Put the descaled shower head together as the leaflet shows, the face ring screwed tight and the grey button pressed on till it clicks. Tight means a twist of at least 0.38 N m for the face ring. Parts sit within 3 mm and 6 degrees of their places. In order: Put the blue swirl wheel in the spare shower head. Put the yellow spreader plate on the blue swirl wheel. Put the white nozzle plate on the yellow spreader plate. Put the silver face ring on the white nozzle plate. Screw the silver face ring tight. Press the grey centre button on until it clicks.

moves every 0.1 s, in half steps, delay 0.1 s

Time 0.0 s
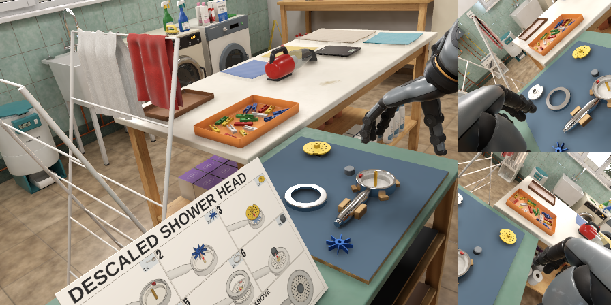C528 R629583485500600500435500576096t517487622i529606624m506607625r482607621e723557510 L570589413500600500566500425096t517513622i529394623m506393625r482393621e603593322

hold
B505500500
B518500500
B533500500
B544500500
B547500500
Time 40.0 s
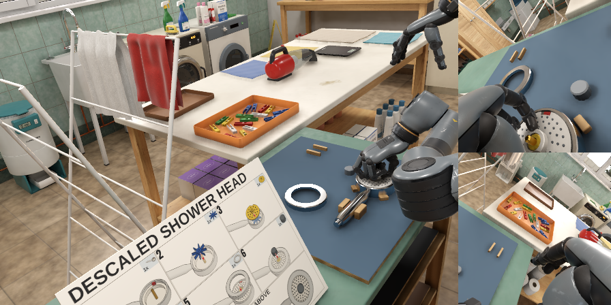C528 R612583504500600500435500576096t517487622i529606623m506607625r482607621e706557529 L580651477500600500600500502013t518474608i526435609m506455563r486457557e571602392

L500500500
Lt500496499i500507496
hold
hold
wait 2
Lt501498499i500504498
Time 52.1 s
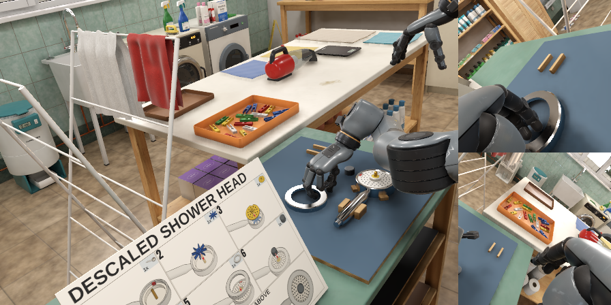C528 R612583504500600500435500576096t517487622i529606623m506607625r482607621e706557529 L544653476494600497593506536033t516478624i526428625m506428625r487460567e569591396

Lm500506500
Lt500495500i499506500m500506500
Lt500495500i499506500m500506500
Lt500495500i499506500m500506500
Lt500495500i499506500m500503500
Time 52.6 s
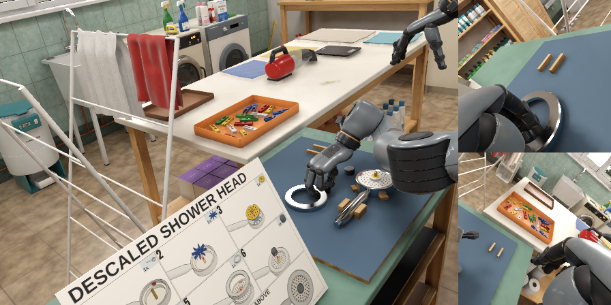C528 R612583504500600500435500576096t517487622i529606623m506607625r482607621e706557529 L544653476494600497593506536015t516470624i525438625m506437625r487460567e569591396

Lt501498499i500502499m500502499
Lt501492498i500504499m500505498r500500499
Lt502486496i500506498m500507497r500500497
Lt502482494i499508497m500509496
L500500500r500500497
Li499509497m500509496r500500497
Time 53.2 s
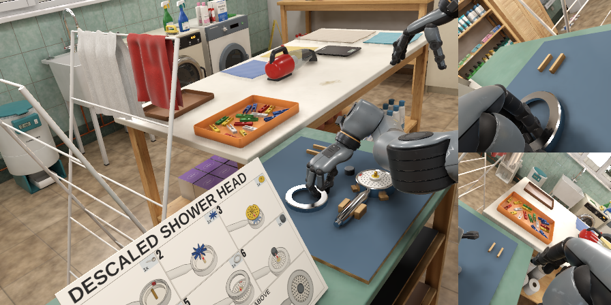C528 R612583504500600500435500576096t517487622i529606623m506607625r482607621e706557529 L544653476494600497593506536012t517468624i525439625m506439625r487460564e569591396

Lr500500497
Lr500500497
hold
Lt501483495r500499497
L500498500
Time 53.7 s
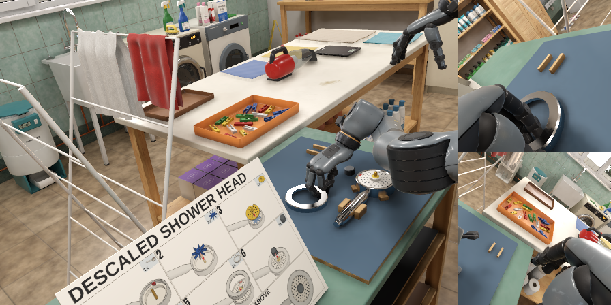C528 R612583504500600500435500576096t517487622i529606623m506607625r482607621e706557529 L544653476494600497593506536012t517468624i525439625m506439625r487460559e569591396

L500484500
L500468500r500499499
L500454500
L502446499
L517444500500506500500r500499499
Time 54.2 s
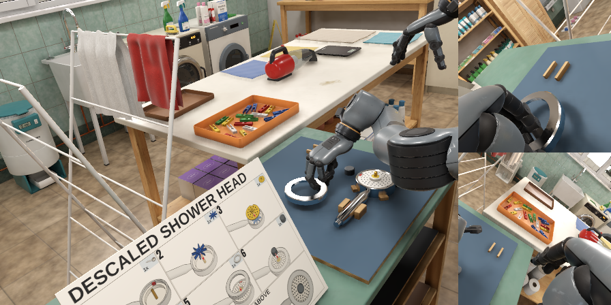C528 R612583504500600500435500576096t517487622i529606623m506607625r482607621e706557529 L544644476494600498593506536012t516468624i525440625m506439625r487458557e569588395

L539446500500512500500
L566466499500520500500e498480490
L589488501500528500500
L600496501500532500500
L601500500499532498500
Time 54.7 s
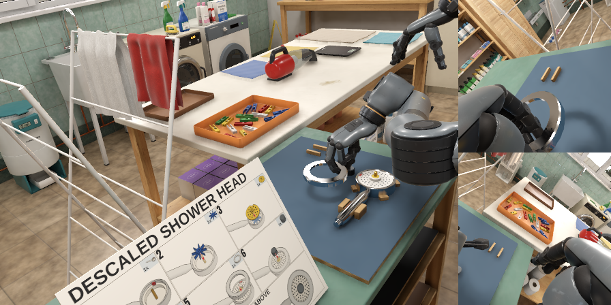C528 R612583504500600500435500576096t517487622i529606623m506607625r482607621e706557529 L563636476493600499599507515012t516468624i525440625m506439625r486457556e569585391

L601502500499532498500
L599502499497530499500e500506511
L592502500498528501500e500504515
L580506500500526500500e502504521
L552522501499516498500e501514513
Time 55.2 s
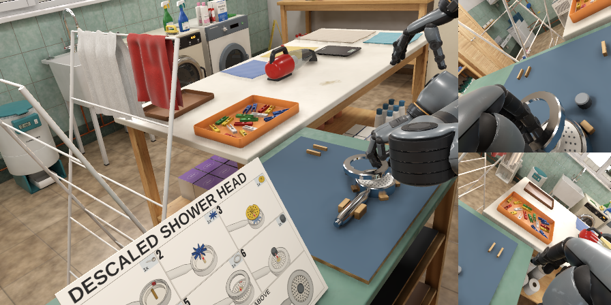C528 R613583504500600500435500576096t517487622i529606623m506607625r482607621e706557529 L589637476493600501599507487012t516468624i525440625m506439625r486457556e569586395

L522532500499506498500
L504522500
L500508500
hold
hold
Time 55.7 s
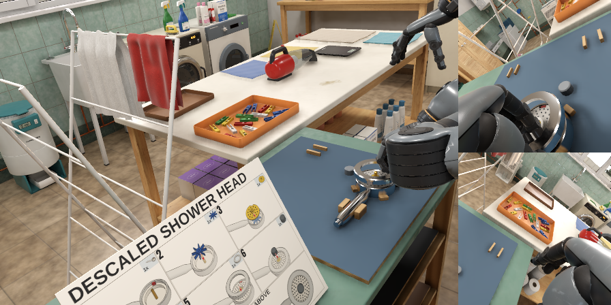C528 R612583504500600500435500576096t517487622i529606623m506607625r482607621e706557529 L592642476494600500599506485012t516468624i525440625m506439625r486457556e569589396

hold
L497504499
L497508499503500501500
L499510498
L501508497
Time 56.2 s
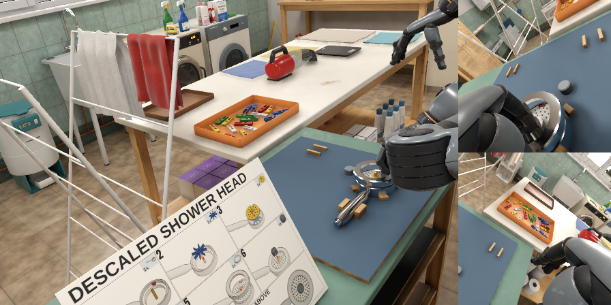C528 R612583504500600500435500576096t517487622i529606623m506607625r482607621e706557529 L591644476494600501599507485012t516468624i525440625m506439625r486457556e569590395

L500508500
L501508502
L500510500
L500510500
L502510499
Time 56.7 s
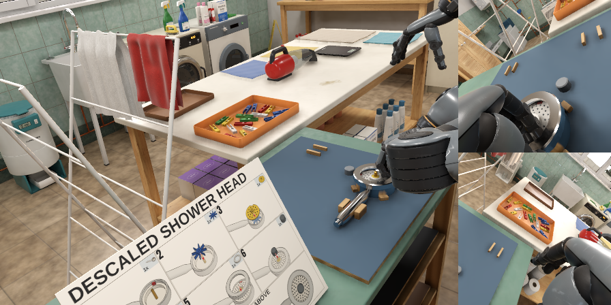C528 R612583504500600500435500576096t517487622i529606623m506607625r482607621e706557529 L591646476493600502599507485012t516468624i525440625m506439625r486457556e569591395

L502508499
L500500500
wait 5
Lt503483495i499508498m500508498
Lt501492498i500504499m500504499
Lt500501500i500500499m500500499
Li500499500m500499500
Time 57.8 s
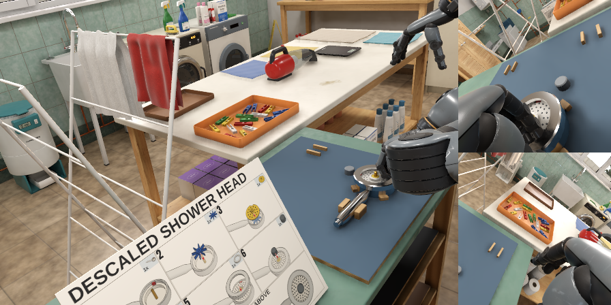C528 R612583504500600500435500576096t517487622i529606623m506607625r482607621e706557529 L591647476493600502599507485014t516469624i525439625m506439625r486457556e569592395

Lt500501500i500498500m500498500
Lt500501500i500498500m500498500
Lt500503500i500497500m500496500
Lt501507500i501492500m500491500r500501504
Lm500493500r500502506
Lt501503500r500502507
Lm500500499r500501505
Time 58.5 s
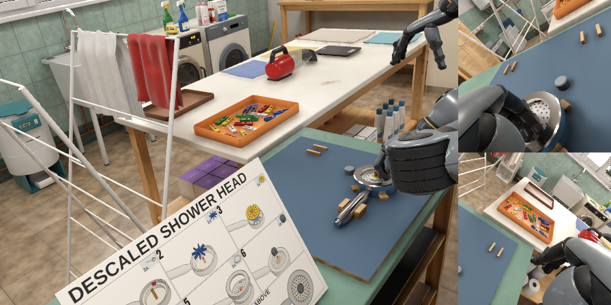C528 R612583504500600500435500576096t517487622i529606623m506607625r482607621e706557529 L591647476493600502599507485030t517477624i526431625m506429625r487459561e569592395

Lm500501500r500500504
hold
L500490500
L500476500499500498500r500500501
L499464498498500494500
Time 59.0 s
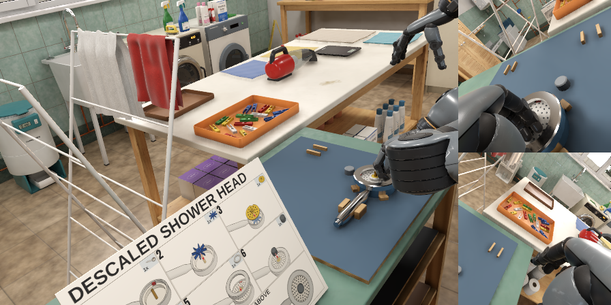C528 R612583504500600500435500576096t517487622i529606623m506607625r482607621e706557529 L591644476494600501599506485030t517477624i526430625m506430625r487459566e569591395

L497458499498500490500
L498466501498500490500
L500484500
hold
hold
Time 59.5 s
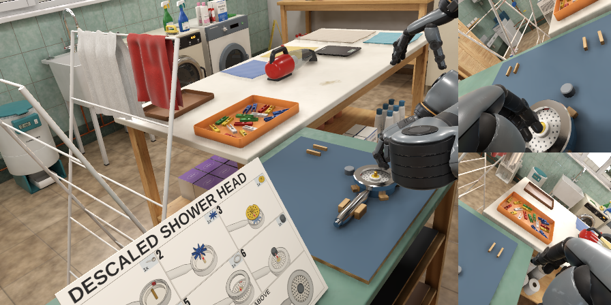C528 R612583504500600500435500576096t517487622i529606623m506607625r482607621e706557529 L591638476500600500599500485030t517477624i526430625m506430625r487460567e569588393

Li500499500
Lt500508501i501489500m500495500r500500502
Lt499529500i503474498m500481500r500497518
Lt500545492i504457490m500462495r498470543
Lt501546484i505455483m500450485r495434542
Lt501532483i503471486r493421517
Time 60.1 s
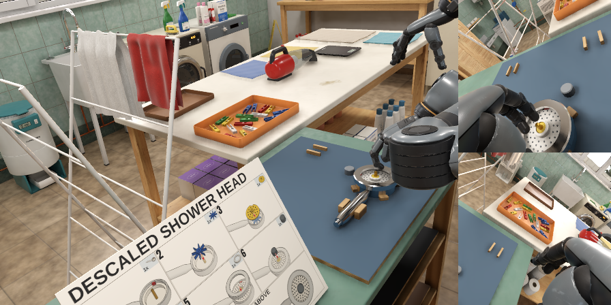C528 R612583504500600500435500576096t517487622i529606623m506607625r482607621e706557529 L591638476500600500599500485096t517520619i530386616m506391620r485430612e569588393

Li502485490
Lm500491494r498476492
Lt500503497r499488493
hold
L496500501t500497501i500503503m500503503r500502503
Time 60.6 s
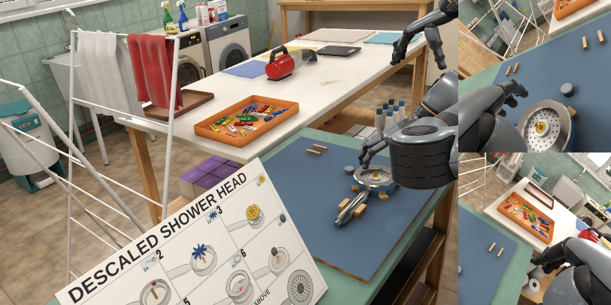C528 R612583504500600500435500576096t517487622i529606623m506607625r482607621e706557529 L591638476500600500599500485096t517536607i532371606m506370608r480372606e569588393

L478504504496496501500t500494506i499508507m500510508r501510509
L458512508495492504500t500488509i499511509m500512509r501511509
L452520509497492503500t500493506i500501501m500501501r500504503
L457526506497494503500t499494504i500502501m500500499r500503502
L474526504499496503500t500499501i500504503m500503503
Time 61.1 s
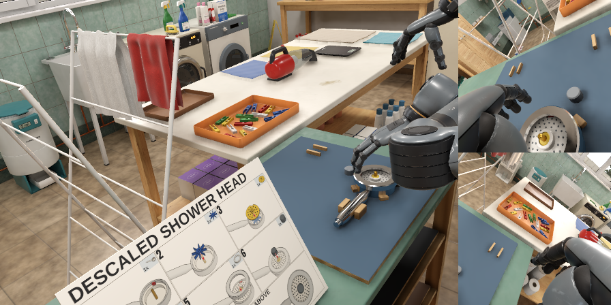C528 R612583504500600500435500576096t517487622i529606623m506607625r482607621e706557529 L583641477498600497599502489096t517526615i531378613m506378614r481380613e569588394

L492526501i500504503m500504503e501506504
L500526500t500499500i500503503m500503503e501504502
L500522500t500500501i500501500m500500499
L500512500t500494503i500504501m500502500
L502504499t500500499i500501501m500501501
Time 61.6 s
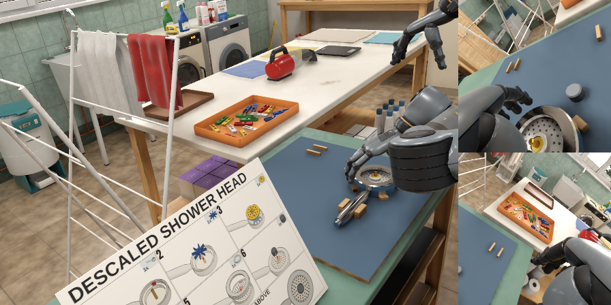C528 R612583504500600500435500576096t517487622i529606623m506607625r482607621e706557529 L580648478497600497600503491096t517524617i530383616m506381617r481382615e569590394

Lt500500499i500501502m500502503r500502501
Lt500503498i500499500m500500501r500500499
Lt500493504i500503502m500502502r500503502
Lt500489506i499508505m500508505r501508505
Lt500491504i499512506m500513505r501511506
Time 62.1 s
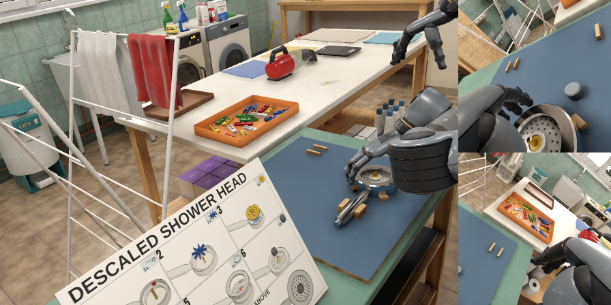C528 R612583504500600500435500576096t517487622i529606623m506607625r482607621e706557529 L581648477497600497600503491096t517520619i530385618m506384620r481384616e569590394

Lt500494502i498514505m500514504r501512504
Lt500499500i500503501m500502500
Lt500490503i500503501m500498499r500502501
Lt500482505i500505502m500499500
Lt500479505i499509503m500503501
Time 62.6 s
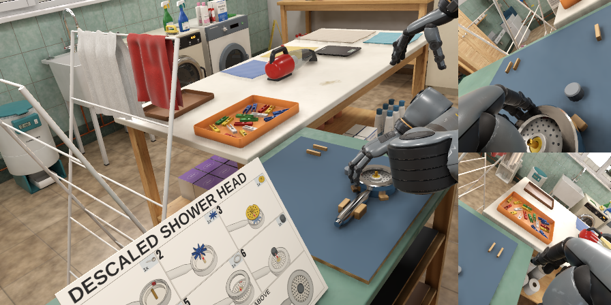C528 R612583504500600500435500576096t517487622i529606623m506607625r482607621e706557529 L581648478497600497600503490096t517515621i529391622m506391623r482397621e569590394

L497500499500504500500i499511503m500505501
L497500499500520500500t501483504i499512504m500506501
L497502499500542500500
L499502498500568500500
L499502498500588500500t501482504
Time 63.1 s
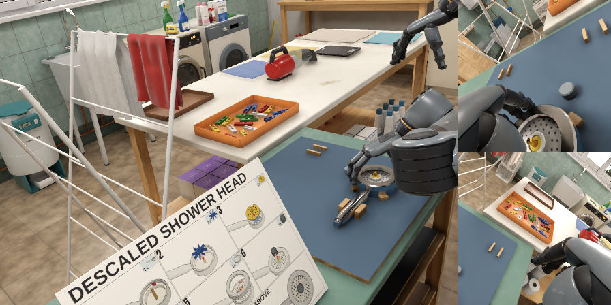C528 R613583504500600500435500576096t517487622i529606623m506607625r482607621e706557529 L581648478497600497595502468096t517513622i529391622m506391623r482396621e569587385

L499502498500602500500e512452407
L499502498502608499500
L499504498501606497500
L499504498501602497500e515444468
L497502499502584499500e509440496
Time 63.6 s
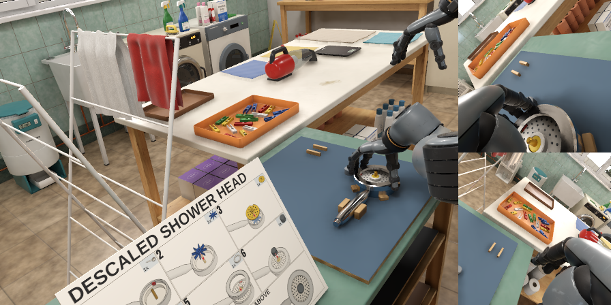C528 R612583504500600500435500576096t517487622i529606623m506607625r482607621e706557529 L580648477496600501528502404096t516513622i529390622m506390623r482396621e573574367

L498502501502566499500
L498502501500558500500e500466522
L496502501500556500500
L496502501500558500500
L498502501500558500500
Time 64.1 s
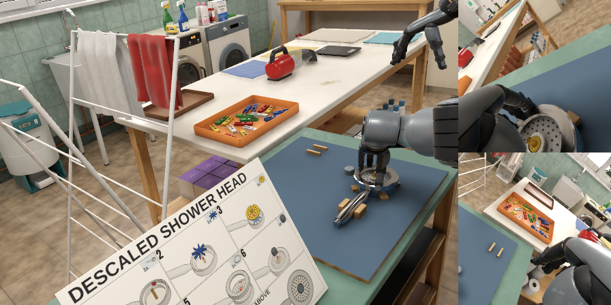C528 R613583504500600500435500576096t517487622i529606623m506607625r482607621e706557529 L580648477497600504467502406096t517513622i529390622m506390623r482396621e573565372

L499502503499560498500
L499504503499572498500e486520546
L499502503499592498500
L499502503499604498500
L499502503499608498500e492534594
